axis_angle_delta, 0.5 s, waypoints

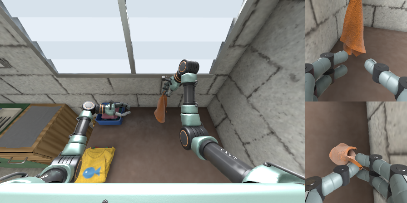R 608 -81 378, 20 37 -91, 98 -3 21, 0, tips 0 -4 141, 12 6 144, -12 6 144. L 543 173 270, 20 -92 -34, -98 -21 0, 24, tips 0 21 146, 12 -20 146, -12 -20 147. Base. Head 0 50. Camera 132 1 858, 64 0 -77, 0 -100 0

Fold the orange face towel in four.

right position: 0.3 0.4 0.0; rotation: -0.19 -0.41 0.89 20.9; thumb: 0.0 2.0 -1.3; index: 0.0 -1.8 -1.0; middle: 0.0 -1.9 -1.0
left position: 0.8 -1.4 -1.4; rotation: -0.16 -0.65 -0.75 0.7; gripper: 2.6; thumb: 0.0 0.0 0.0; index: 0.0 -0.1 0.0; middle: 0.0 0.0 0.0
base: 0.0 0.0 0.0
head: 0.0 -0.1
